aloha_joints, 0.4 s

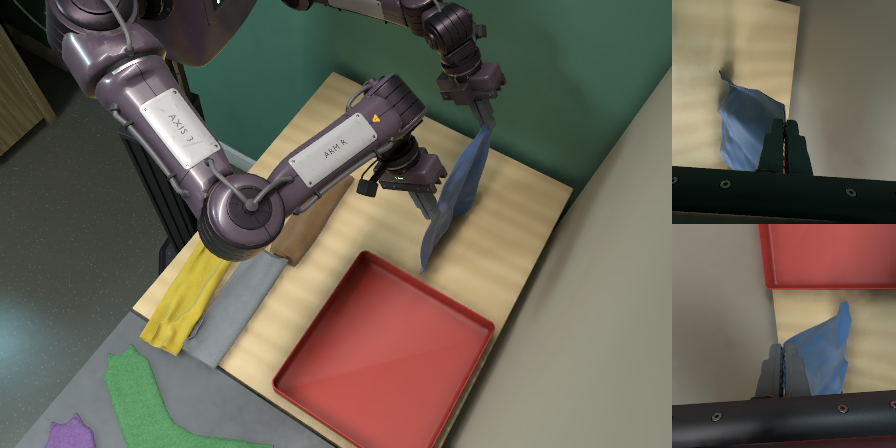R joints 65 27 -87 100 -74 -57 72, 524 -76 1053, 57 -9 -82, -81 13 -58, 2. L joints 4 9 -10 107 -26 -72 -59, 559 149 1061, 57 -9 -82, 81 -13 57, 2. Torso joints 938. Base. Camera 561 -633 1957, -17 45 -88, 92 40 2
[0.065, 0.164, -0.168, 1.868, -0.457, -1.252, -1.031, 0.02, 1.141, 0.479, -1.521, 1.739, -1.284, -1.000, 1.258, 0.02, 0.938, 0.000, 0.000, 0.000]

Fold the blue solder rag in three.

[0.009, 0.215, -0.203, 1.888, -0.421, -1.213, -1.015, 0.00, 1.106, 0.483, -1.542, 1.758, -1.262, -1.019, 1.258, 0.00, 0.938, 0.000, 0.000, 0.001]
